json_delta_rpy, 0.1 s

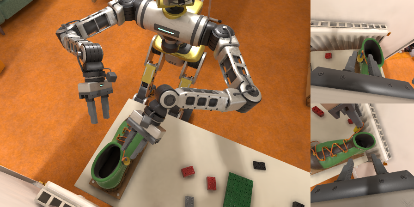R 575 -32 242, 61 41 -67, 77 -12 63, 50. L 628 108 225, 77 -21 -60, -27 -96 -1, 30. Base. Camera 793 255 862, -48 -20 -85, -43 90 3

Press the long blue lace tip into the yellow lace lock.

{"right": {"position": {"x": -2.8, "y": -2.2, "z": 7.0}}, "left": {"position": {"x": -9.0, "y": 2.1, "z": 12.5}}}
